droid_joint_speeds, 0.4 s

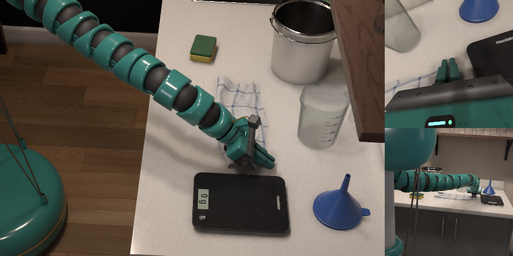R joints 78 27 3 2 34 -16 134, 344 -1006 927, 49 -60 -64, -78 -63 0, 7. Torso joints 664. Camera -555 -1633 2078, 51 51 -70, 73 -68 4

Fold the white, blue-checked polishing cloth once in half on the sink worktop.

[-0.09, -0.04, 0.05, 0.07, -0.05, -0.04, 0.11, 1.00, 0.000]
